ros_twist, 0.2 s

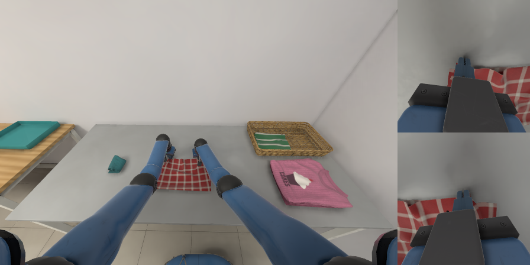R 712 -3 819, 32 4 -95, 15 -99 1, 2. L 717 206 817, 19 -4 -98, -19 -98 0, 2. Base. Head 0 42. Camera 114 0 1601, 74 0 -67, 0 -100 0

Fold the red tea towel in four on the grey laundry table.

right_twist: {linear: {x: -0.020, y: 0.000, z: 0.029}, angular: {x: 0.04, y: -0.04, z: -0.04}}
right_gripper: {position: 0.000}
left_twist: {linear: {x: -0.014, y: 0.000, z: 0.031}, angular: {x: 0.00, y: -0.04, z: 0.09}}
left_gripper: {position: 0.000}
cmd_vel: {linear: {x: 0.000, y: 0.000}, angular: {z: 0.00}}
head: {pan: 0.00, tilt: 0.00}
